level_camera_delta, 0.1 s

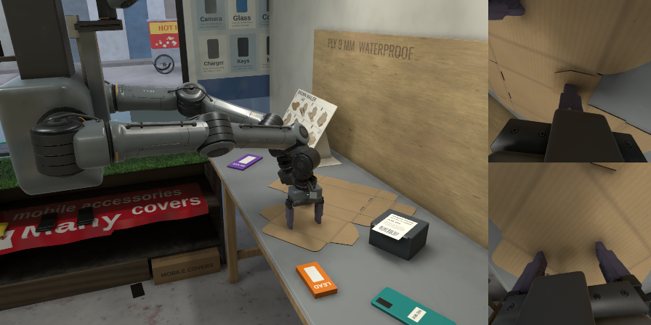R 171 622 1025, 0 100 0, 96 0 28, 86. L 194 612 1179, 40 92 -2, -75 34 57, 0. Base. Camera 637, -1 37 93, 100 3 0

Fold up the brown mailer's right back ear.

R499506500500499500500 L499505499500500500500 B500500500
